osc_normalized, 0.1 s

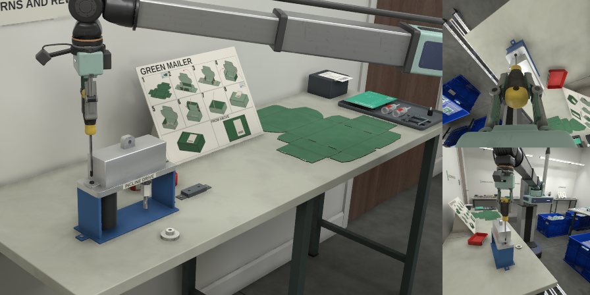R 827 -632 1085, 0 0 -100, -45 -89 0, 31. Camera 1678 520 1581, -69 -62 -38, -68 73 5

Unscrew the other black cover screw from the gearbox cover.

[0.001, -0.001, -0.013, 0.000, 0.000, 0.000, 0.43]
